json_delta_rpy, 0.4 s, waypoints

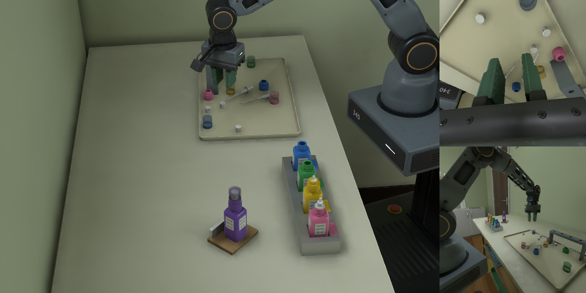R 524 -136 131, -4 -4 -100, 66 -75 0, 25. Base. Camera 1086 1373 1082, -27 -76 -58, -93 36 -3

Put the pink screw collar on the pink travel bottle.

{"arm": {"position": {"x": 7.8, "y": -99.4, "z": -52.5}, "rotation": {"roll": -0.1, "pitch": 0.6, "yaw": 25.8}}}
